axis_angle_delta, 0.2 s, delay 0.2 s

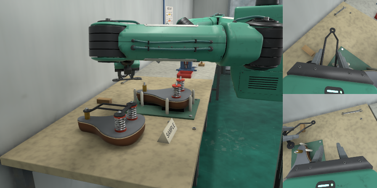R 513 -245 191, 61 1 -79, 2 -100 0, 46. L 628 -59 137, 36 -56 -75, -85 -53 0, 50. Base. Camera 118 969 414, 37 -88 -31, -93 -38 -3

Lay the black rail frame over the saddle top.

right position: 0.0 0.0 0.0
left position: -6.2 0.0 1.6; rotation: 0.01 0.03 1.00 17.1; gripper: 4.0
base: 0.0 0.0 0.0
